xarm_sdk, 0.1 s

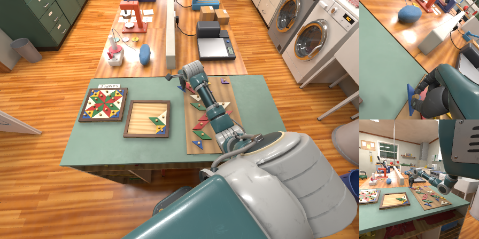R 589 -352 69, 0 -1 -100, 96 -29 0, 1, tips 15 35 124, 16 57 125, 7 43 69, -10 41 61, -22 40 56. Base. Head -32 60. Camera 110 -39 694, 42 -26 -87, -52 -85 0
arm.set_servo_cartesian([588.8, -351.7, 69.2, -180.0, 0.5, 72.8])
arm.set_gripper_position(6)
arm.move_thumb(15.2, 34.6, 124.2)
arm.move_index(16.3, 57.3, 125.4)
arm.move_middle(6.6, 43.3, 68.6)
arm.move_ring(-9.8, 40.9, 61.0)
arm.move_little(-21.5, 39.6, 55.5)
base.move(0.0, 0.0, 0.0)
head.move(-31.6, 60.3)

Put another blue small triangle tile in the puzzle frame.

arm.set_servo_cartesian([578.1, -297.1, 68.3, -179.4, 0.3, 72.3])
arm.set_gripper_position(0)
arm.move_thumb(15.8, 40.4, 122.5)
arm.move_index(17.0, 52.3, 123.9)
arm.move_middle(6.6, 43.2, 69.1)
arm.move_ring(-10.1, 40.6, 61.6)
arm.move_little(-21.2, 39.5, 55.9)
base.move(-0.2, -0.1, 0.0)
